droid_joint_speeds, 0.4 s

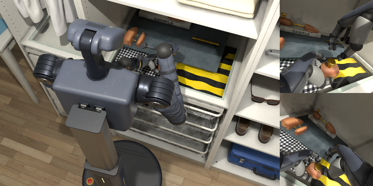R joints 10 13 -16 135 2 -106 24, 440 -177 1059, 1 0 -100, 100 -8 1, 29, tips 15 24 124, 24 69 125, 6 68 125, -10 41 66, -21 39 59. L joints 11 7 -49 101 18 -39 62, 427 -169 979, -10 -83 -56, -99 12 -1, 46, tips 15 -16 124, 24 -77 125, 7 -78 126, -10 -43 56, -22 -42 51. Torso joints 844. Base. Camera -547 -356 2424, 48 16 -86, 26 -97 -4

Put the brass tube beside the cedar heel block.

[0.35, 0.13, 0.37, -0.55, 0.36, 0.20, -0.26, 0.78, 0.000, 0.002, 0.000, 0.000, -0.002, 0.000, 0.000, -0.003, -0.001, 0.000, -0.002, 0.001, 0.000, 0.000, 0.003, 0.00, 0.00, 0.00, 0.00, 0.00, 0.00, 0.00, 0.68, 0.000, 0.000, 0.000, 0.000, 0.000, 0.000, 0.000, 0.000, 0.000, 0.000, 0.000, 0.000, 0.000, 0.000, 0.000, 0.000, 0.000, 0.000, 0.000]
